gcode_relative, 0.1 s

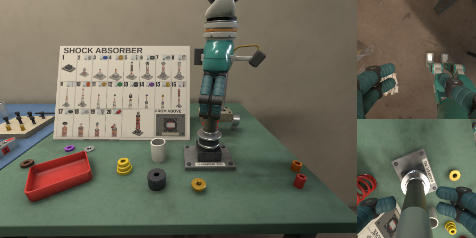R 356 -366 132, 0 0 -100, -44 90 0, 50, tips 0 -34 132, 12 32 132, -12 33 133. L 319 301 311, 0 0 -100, 0 -100 0, 60, tips 0 39 145, 12 -38 146, -12 -38 146. Base. Head -46 25. Camera 172 -66 273, 63 -65 -42, -72 -70 0

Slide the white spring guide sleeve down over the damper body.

T1 G91 G1 X-0.1 Y0.0 Z0.6 A0.0 B0.0 C0.0 S51.3
T2 G91 G1 X0.0 Y0.0 Z0.0 A0.0 B0.0 C0.0 S60.0
